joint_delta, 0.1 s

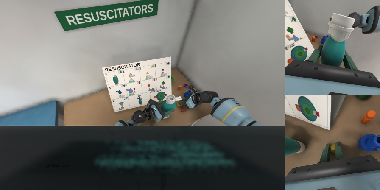R joints 35 41 -46 75 73 -46 141, 505 -275 33, 37 45 -82, 76 -65 -1, 16. L joints 18 -2 -42 78 -105 23 -71, 418 -158 125, 45 -88 -17, -89 -46 0, 63. Torso joints 519. Base. Camera 81 0 694, 59 0 -81, 0 -100 0

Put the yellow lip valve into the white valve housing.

R500500500500500500500498 L500500500499498500501497 B500500500
